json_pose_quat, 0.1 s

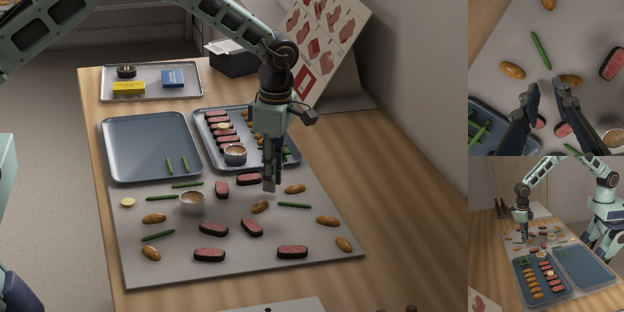R 604 170 63, 0 0 -100, -45 -89 0, 24. Base. Camera 410 -1186 894, 7 87 -50, 100 -8 0
{"arm": {"position": [0.604, 0.170, 0.063], "rotation": [0.002, -0.973, 0.233, 0.001], "gripper": 0.024}, "base": [0.000, 0.000, 0.000]}

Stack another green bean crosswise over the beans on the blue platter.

{"arm": {"position": [0.636, 0.147, 0.060], "rotation": [-0.001, -0.986, 0.164, -0.002]}}
